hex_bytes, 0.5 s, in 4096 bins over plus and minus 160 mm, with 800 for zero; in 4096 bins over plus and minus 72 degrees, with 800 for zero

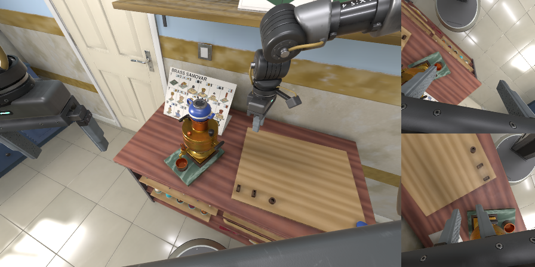R 197 398 372, 11 99 -7, -60 1 -80, 28. L -243 238 167, 0 100 0, -99 0 -13, 110. Camera 1540, 0 77 64, 100 0 0

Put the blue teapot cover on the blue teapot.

D24751B677F685B811BEA8007FF800800800800000
